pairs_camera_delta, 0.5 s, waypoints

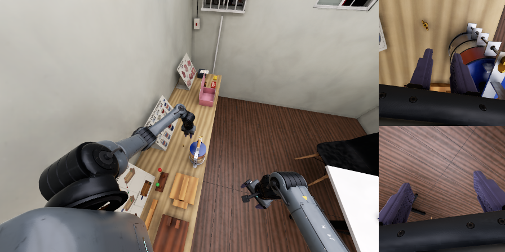R 315 357 648, 0 59 81, -50 -70 51, 94. L -5 75 978, 0 58 81, 93 30 -21, 30. Base. Head 60 54. Camera 1048, 0 -59 -81

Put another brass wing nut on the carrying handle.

R: position x=+1 y=-1 z=+0 | L: position x=+1 y=-1 z=+0 | base forward=+75 left=+20 turn_left=-0.1 | head pan=-0.1 tilt=+0.0
